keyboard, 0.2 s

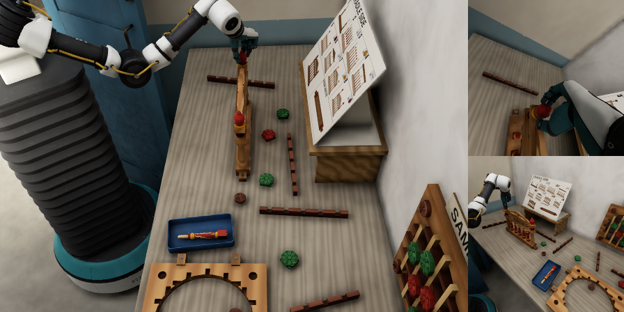R -22 782 1194, 0 100 -2, 51 1 86, 32, tips 15 23 125, 24 70 126, 6 69 125, -10 42 57, -22 41 52. Base. Camera 1024, -5 73 68, 100 6 0

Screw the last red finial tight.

> a1 q17 x1
